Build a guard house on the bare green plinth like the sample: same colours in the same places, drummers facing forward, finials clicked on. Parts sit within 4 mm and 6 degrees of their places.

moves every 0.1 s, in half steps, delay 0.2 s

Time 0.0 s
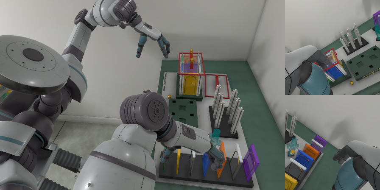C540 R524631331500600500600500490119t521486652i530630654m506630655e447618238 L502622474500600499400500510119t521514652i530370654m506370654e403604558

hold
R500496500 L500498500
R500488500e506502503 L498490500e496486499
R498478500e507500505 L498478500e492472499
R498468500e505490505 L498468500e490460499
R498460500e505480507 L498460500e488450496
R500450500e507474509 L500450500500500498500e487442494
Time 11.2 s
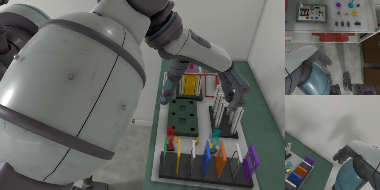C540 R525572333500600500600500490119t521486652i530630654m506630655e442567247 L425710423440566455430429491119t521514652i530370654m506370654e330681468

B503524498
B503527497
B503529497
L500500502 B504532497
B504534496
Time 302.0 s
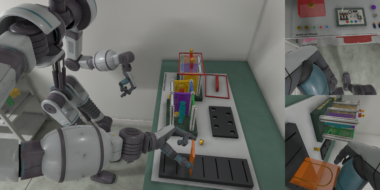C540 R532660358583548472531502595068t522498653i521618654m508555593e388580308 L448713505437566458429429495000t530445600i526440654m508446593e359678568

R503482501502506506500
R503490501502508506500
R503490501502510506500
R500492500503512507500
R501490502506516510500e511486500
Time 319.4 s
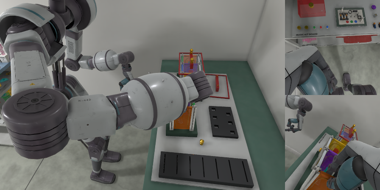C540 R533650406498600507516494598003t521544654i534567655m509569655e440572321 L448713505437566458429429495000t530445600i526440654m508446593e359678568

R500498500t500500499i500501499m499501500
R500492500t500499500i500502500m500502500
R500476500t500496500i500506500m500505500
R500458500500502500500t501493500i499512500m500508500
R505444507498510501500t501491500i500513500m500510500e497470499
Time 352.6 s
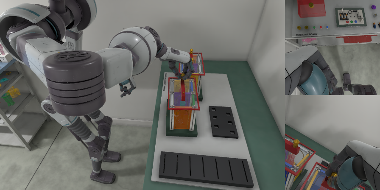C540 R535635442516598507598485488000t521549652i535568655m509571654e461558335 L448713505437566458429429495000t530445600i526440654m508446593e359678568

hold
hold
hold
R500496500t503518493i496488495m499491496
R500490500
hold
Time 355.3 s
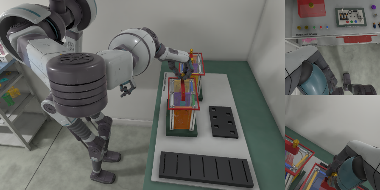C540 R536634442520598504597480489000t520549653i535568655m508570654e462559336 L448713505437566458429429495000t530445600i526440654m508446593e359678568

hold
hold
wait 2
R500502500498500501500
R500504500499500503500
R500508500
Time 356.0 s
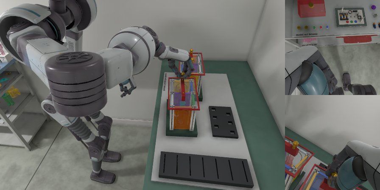C540 R536633442520598504597480489000t520549652i536567655m508570654e461559336 L448713505437566458429429495000t530445600i526440654m508446593e359678568

R500512500
R500512500
R500512500
R500500500t504522492i495487495m500490495
hold
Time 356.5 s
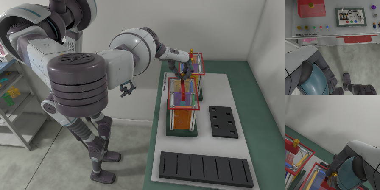C540 R536635442519598504598481489000t520549652i536567655m508570654e462559336 L448713505437566458429429495000t530445600i526440654m508446593e359678568

hold
hold
hold
hold
R500494500t503517494i496487496m500492497
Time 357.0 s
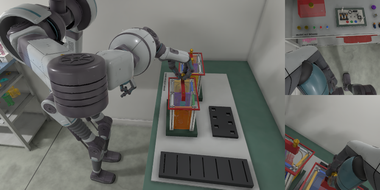C540 R536635442519598504598481489000t521550652i535568655m508570654e462560336 L448713505437566458429429495000t530445600i526440654m508446593e359678568

R500490500
R500492500i496487495
hold
hold
R500500500499500503500
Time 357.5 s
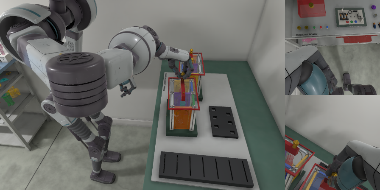C540 R535633442519598504598481489000t520549653i535567656m508570654e462559336 L448713505437566458429429495000t530445600i526440654m508446593e359678568

R500500500498500507500
R501502502
R500508500
R500512500501500502500
R499512498
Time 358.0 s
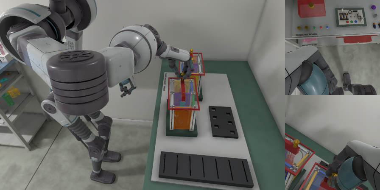C540 R535633442516599503598484489000t520549653i535567656m508570654e462558336 L448713505437566458429429495000t530445600i526440654m508446593e359678568

R500512500
R500500500t504522491i496486494m500490495
Rt504523491i496485494m500489495
hold
hold
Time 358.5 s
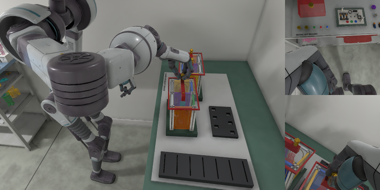C540 R535634442516599503598485489000t520549652i535567655m508570654e462559336 L448713505437566458430429495000t530445600i526440654m508446593e359678568

hold
hold
Rt503520492i495488495m500490495
Rt503517494i496489496m500492497
R500494500
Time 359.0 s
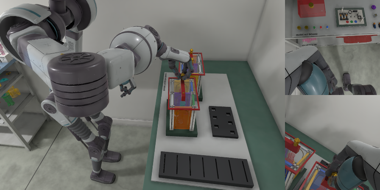C540 R535635442515599503598485489000t520549652i536567655m508570654e462559336 L448713505437566458429429495000t530445600i526440654m508446593e359678568

R500490500m501492496
R500490500
hold
hold
hold
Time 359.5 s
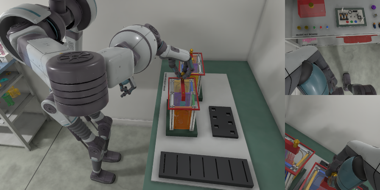C540 R535633442515599503598485489000t521549653i536567656m509571654e462559336 L448713505437566458429429495000t530445600i526440654m508446593e359678568

R502500499498500501500
R502500499494500507500
R502500499491500510500
R503500501492500512500t503519493i495488495m499490496
R501502502493500509500t503517493m499491496
R500504500
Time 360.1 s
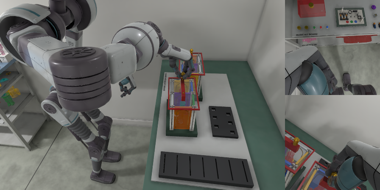C540 R535633442511599499599489490000t521549653i536567655m509571654e464557338 L448713505437566458429429495000t530445600i526440654m508446593e359678568

R499510498
R499512498
R500512500e503500503
R500512500
R500512500
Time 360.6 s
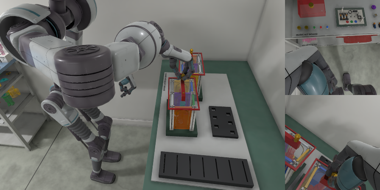C540 R535635442508600497599492490000t520549652i535568655m508570654e465557340 L448713505437566458429429495000t530445600i526440654m508446593e359678568

R500510500
R500508500
Rt503520493i496487495m500490496
R500500500t504523491i496485494m500489495
hold
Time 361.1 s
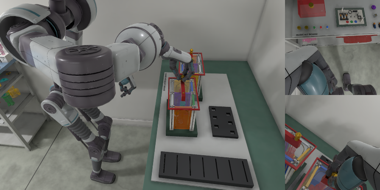C540 R535637442508600497599492490000t520549652i535567655m508570654e466557340 L448713505437566458429429495000t530445600i526440654m508446593e359679568

hold
hold
hold
hold
R500504500t503517494i496489496m501492496
R500510500
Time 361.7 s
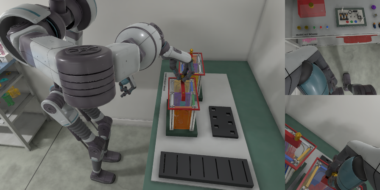C540 R535636442508600497599492490000t520550652i535567655m508570654e466557340 L448713505437566458429429495000t530445600i526440654m508446593e359679568

R500514500t503518493i496488495m500491496
R500518500t504521492i495486495m500489496
R500520500t504524491i495485494m500488495
Rt504525490
R501522497i495484493m500488494
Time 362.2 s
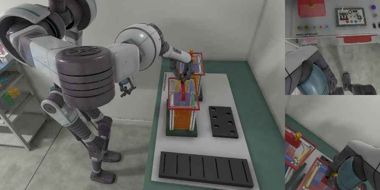C540 R535637442509600497599491490000t520549652i535567655m508570654e466557340 L448713505437566458429429495000t530445600i526440654m508446593e359678568

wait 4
R500524500
R500526500
hold
R501528497
hold
hold
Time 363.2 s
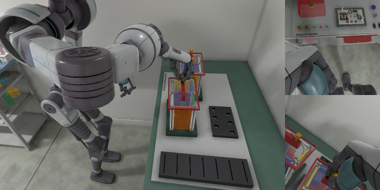C540 R535637442510599497599490490000t520549652i535567655m508570654e466558340 L448713505437566458429429495000t530445600i526440654m508446593e359678568

hold
R504510499501500502500t504522491i496487494m500490495
R502520499500500504500t503508496i499500498m500498498
R500526500498500505500t502491500i499511500m501508500
Rt501485501i500513500m501511501
R499524498t501484502i500514501m501511502
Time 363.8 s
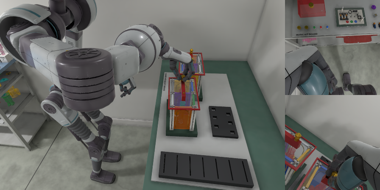C540 R536637442509600497599491490000t520549652i535568654m508571653e466559339 L448713505437566458429429495000t530445600i526440654m508446593e359679568

Rt500491501i500515502m501507502
Rt500498501i500515503
Ri499515503m500499500
Rt500501500i500515504
Ri500515504m499497499
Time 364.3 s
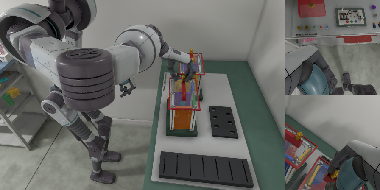C540 R535638442509600497599491490026t521534654i533576652m510584655e466559340 L448713505437566458429429495000t530445600i526440654m508446593e359679568

R505518496i501515504m500496499
Ri501515504m500496499
R505512496i501512503m500496499
R502486499i501494500m500499500
R500474500501500502500i500490499m500501500
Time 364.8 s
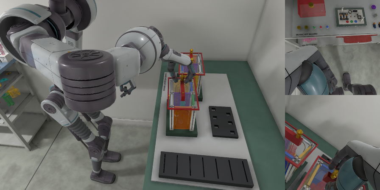C540 R535640442508600497599492490031t522535653i533592656m509581654e466560340 L448713505437566458429429495000t530445600i526440654m508446593e359679568

R504470499502500506500i500491498e494476500
R509474496504500509500
R514486497504500511500
R510502498504500509500
hold
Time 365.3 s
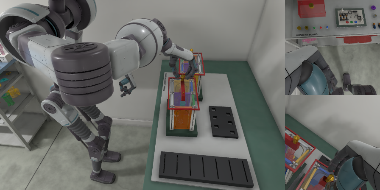C540 R536633441503600498599497490026t522535653i533582654m509581654e465555339 L448712505437566458429429495000t530445600i526440654m508446593e359678568

R500500500501500502500
hold
hold
R499488498t500503500i500498500m500497500
R499476498t500505500i500496500m500495500
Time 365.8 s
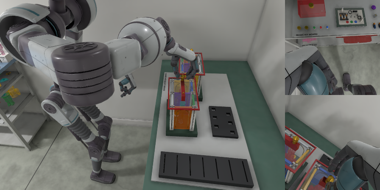C540 R537633441500600500599500490026t522535653i534581654m509581654e465555340 L448713505437566458429429495000t530445600i526440654m508446593e359678568

R499480498502500499500m500495500 L500500500
Rt500505500i500496500m500495500
Rt500504500i500496500m500495500
Rt500504500i500496500m500495500
Rt500504500i500496500m500495500
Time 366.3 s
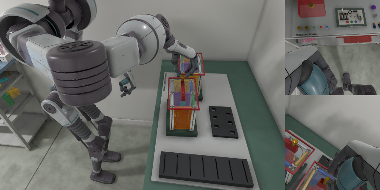C540 R537630441500600501599500490014t522541653i534577654m509575654e464554339 L448713505437566458429429495000t530445600i526440654m508446593e359678568

Rt500505500i500496500m500495500
Rt499505500i500496500m500495500
Rt499505500i500495500m500495500
Rt500505500i500495500
R496508501i500495500
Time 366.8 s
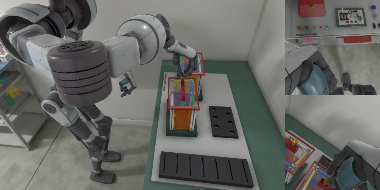C540 R537630441500600501599500490001t521548653i534570655m509567655e464554339 L448713505437566458429429495000t530445600i526440654m508446593e359678568

R493514503t500504499i500498500m500498499
R494518502t501506498i499498499m500496498
R498518501t501507498i499498499m500495499
R500518500i499496498
R502520499t500506498m499497499
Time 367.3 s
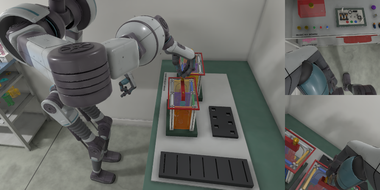C540 R536631441501600501599499490000t522551653i534567655m509564654e464555339 L448713505437566458429429495000t530445600i526440654m508446593e359678568

R500522500
R500522500
R500522500
hold
R500524500
hold
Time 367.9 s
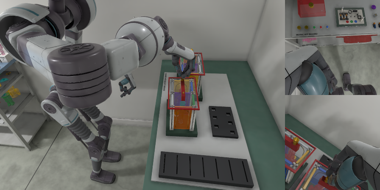C540 R536631441501600501599499490000t521552653i534567654m508562654e464556339 L448713505437566458429429495000t530445600i526440654m508446593e359678568

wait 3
R502498499
R502492499
R503478501i499496499m500497499
R498462501
R486454509t501506498m500498499e495470504
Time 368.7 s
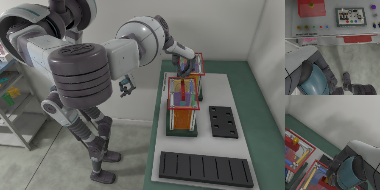C540 R536631441500600501599500490000t521551653i534565654m509563654e464555338 L448713505437566458430429495000t530445600i526440654m508446593e359678568

R479460517t501507498e502472510
R486476514t501508497i499497499m500497498e503480507
R495496504t501509497e501494504
Rt501510497i499496499m500496498e501500502
Rt501510497
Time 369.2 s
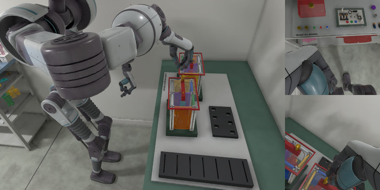C540 R533621444501600500599500490000t522552653i533565654m509563654e463550339 L448713505437566458429429495000t530445600i526440654m508446593e359678568

R500502500t501507498i500498499m499497498
Rt500499500i501507502m499496498
Rt500481504i501526505m497487481
Rt498460504i496543504m497484460
Rt497451501i492550498m499493449
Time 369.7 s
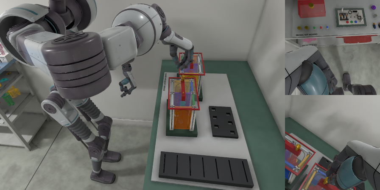C540 R533621444500600501599500490000t522552653i534566655m509564654e463550339 L449713505437566458429429495000t530445600i526440654m508446593e359678568

Rt500454496i491534495m502504462
Rt501471495i493521494m502504484
Rt502485496i495510496m501502495
Rm501502497
Ri498505498
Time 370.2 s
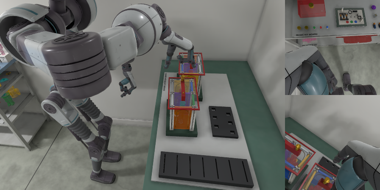C540 R533621444500600501599500490075t521492654i525623655m508553596e463550339 L448713505437566458429429495000t530445600i526440654m508446593e359678568

hold
Rt500499500
hold
Rt500507502i500499501
R495500510496494500500t500511502i500495501
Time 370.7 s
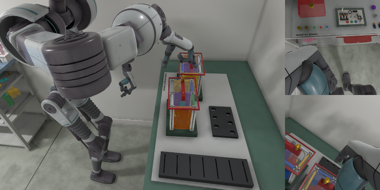C540 R533621444500600501599500490084t522486652i522626654m509555593e463550339 L448713505437566458429429495000t530445600i526440654m508446593e359678568

R488500524491486499500t500511501i500491501
R482512537489480500500t499510500i499490500
R478528543489476498500t499509500i499490500
R475540546489474498500t500510500i500491500
R476540543489474498500t500511500i500490500e530506529
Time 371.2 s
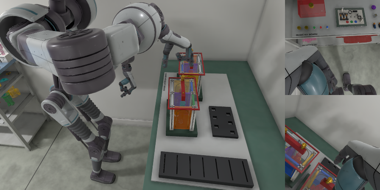C540 R531622448501600495600499499066t522499654i522617655m509555593e466549342 L448713505437566458429429495000t530445600i526440654m508446593e359678568

R476540543489476498500t500510500i500490500e532504533
R474540544490476495500t500509500i500489500e530506533
R475540546490474495500t500509500i500489500
R474540544490474495500t500509500i500495500
R475542542490476495500t500508500i500495500
